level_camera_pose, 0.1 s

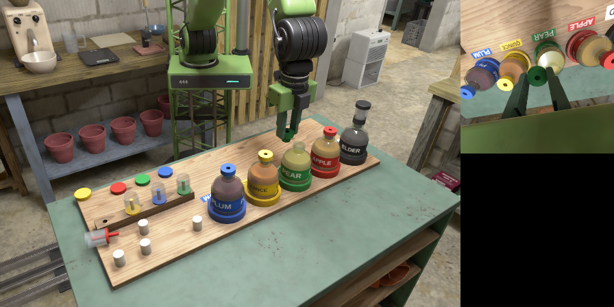R 153 472 758, 0 100 0, 84 0 54, 32. Base. Camera 638, 1 58 82, 100 -2 0
R538618440500600500584500554032 B500500500

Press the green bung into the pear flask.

R546619440500600500584500554000
